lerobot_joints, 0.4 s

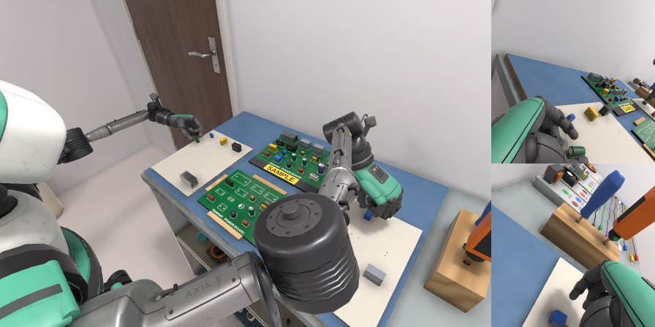R joints 122 32 -118 62 77 -96 116, 667 -353 60, 0 0 -100, -1 -100 0, 21, tips 15 21 124, 15 71 125, 7 44 74, -10 40 66, -21 39 59. L joints 71 53 -52 51 143 -76 -16, 616 298 42, -31 -88 -36, -95 32 1, 12, tips 15 -27 125, 16 -66 126, 7 -43 74, -10 -40 66, -22 -39 60. Torso joints 128. Base. Camera 216 -425 551, 51 57 -64, 69 -72 -10
{"right_j1.pos": 121.8, "right_j2.pos": 32.4, "right_j3.pos": -117.8, "right_j4.pos": 61.8, "right_j5.pos": 77.4, "right_j6.pos": -96.2, "right_j7.pos": 116.2, "right_grip.pos": 22, "right_thumb_x.pos": 15.2, "right_thumb_y.pos": 21.3, "right_thumb_z.pos": 124.3, "right_index_x.pos": 15.3, "right_index_y.pos": 71.4, "right_index_z.pos": 125.5, "right_middle_x.pos": 6.7, "right_middle_y.pos": 43.6, "right_middle_z.pos": 74.0, "right_ring_x.pos": -9.8, "right_ring_y.pos": 39.9, "right_ring_z.pos": 65.9, "right_little_x.pos": -21.3, "right_little_y.pos": 39.2, "right_little_z.pos": 59.4, "left_j1.pos": 70.7, "left_j2.pos": 52.9, "left_j3.pos": -52.2, "left_j4.pos": 51.4, "left_j5.pos": 143.2, "left_j6.pos": -75.9, "left_j7.pos": -15.9, "left_grip.pos": 13, "left_thumb_x.pos": 15.2, "left_thumb_y.pos": -27.5, "left_thumb_z.pos": 124.8, "left_index_x.pos": 15.6, "left_index_y.pos": -66.1, "left_index_z.pos": 125.7, "left_middle_x.pos": 6.7, "left_middle_y.pos": -43.3, "left_middle_z.pos": 74.2, "left_ring_x.pos": -9.9, "left_ring_y.pos": -40.3, "left_ring_z.pos": 66.1, "left_little_x.pos": -21.6, "left_little_y.pos": -39.3, "left_little_z.pos": 59.7, "t1.pos": 127.9, "forward.pos": 0.0, "left.pos": 0.0, "turn_left.pos": 0.0}

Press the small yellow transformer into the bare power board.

{"right_j1.pos": 121.8, "right_j2.pos": 32.4, "right_j3.pos": -117.8, "right_j4.pos": 61.8, "right_j5.pos": 77.4, "right_j6.pos": -96.2, "right_j7.pos": 116.1, "right_grip.pos": 22, "right_thumb_x.pos": 15.2, "right_thumb_y.pos": 21.6, "right_thumb_z.pos": 124.3, "right_index_x.pos": 15.2, "right_index_y.pos": 71.3, "right_index_z.pos": 125.5, "right_middle_x.pos": 6.7, "right_middle_y.pos": 43.6, "right_middle_z.pos": 74.1, "right_ring_x.pos": -9.9, "right_ring_y.pos": 40.2, "right_ring_z.pos": 65.4, "right_little_x.pos": -20.7, "right_little_y.pos": 39.3, "right_little_z.pos": 59.0, "left_j1.pos": 69.8, "left_j2.pos": 52.0, "left_j3.pos": -52.0, "left_j4.pos": 50.4, "left_j5.pos": 143.0, "left_j6.pos": -75.8, "left_j7.pos": -17.1, "left_grip.pos": 12, "left_thumb_x.pos": 15.1, "left_thumb_y.pos": -27.7, "left_thumb_z.pos": 124.8, "left_index_x.pos": 15.5, "left_index_y.pos": -66.2, "left_index_z.pos": 125.7, "left_middle_x.pos": 6.6, "left_middle_y.pos": -43.2, "left_middle_z.pos": 73.7, "left_ring_x.pos": -9.9, "left_ring_y.pos": -40.3, "left_ring_z.pos": 66.2, "left_little_x.pos": -21.3, "left_little_y.pos": -39.3, "left_little_z.pos": 59.1, "t1.pos": 127.9, "forward.pos": 0.0, "left.pos": -0.1, "turn_left.pos": 0.0}
